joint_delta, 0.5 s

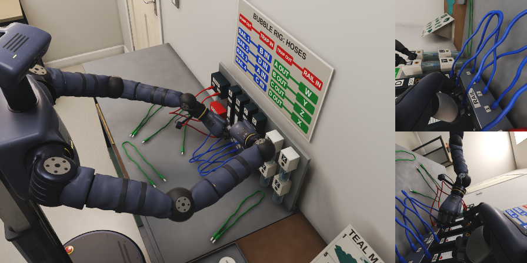R joints 66 26 -48 49 115 -74 -108, 688 -124 237, 40 46 -79, -32 88 34, 12, tips 17 28 106, 17 66 108, 6 44 74, -10 41 66, -22 39 60. L joints 57 17 -65 66 62 -32 -68, 716 5 123, 73 0 -68, 0 100 0, 0, tips 18 -37 124, 16 -57 125, 7 -45 63, -10 -43 56, -22 -42 51. Torso joints 790. Base. Camera 170 -858 1157, 30 64 -71, 90 -43 0

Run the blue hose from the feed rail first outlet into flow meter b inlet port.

R499501500503500501501501t500500500i500500500m500500499l500500500 L490513502533469495531500t499475489i504525488m500500500r500500500l500500500 B500500500
